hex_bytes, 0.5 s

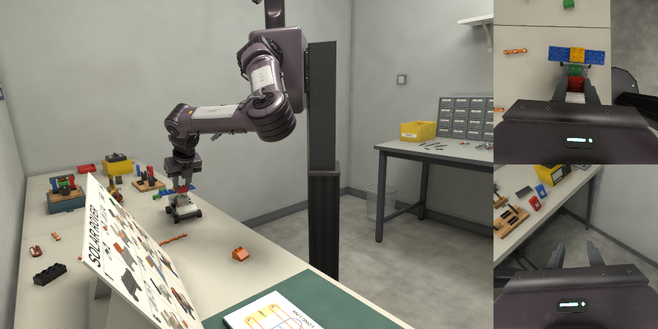R -186 264 1649, -74 64 19, 25 0 97, 42. L -240 319 1001, -24 87 43, 88 0 48, 30. Base. Camera 1233, -1 25 97, 100 6 0

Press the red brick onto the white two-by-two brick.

7FE8027FA8008008009F27F58038C880476A7FBFFF800800800
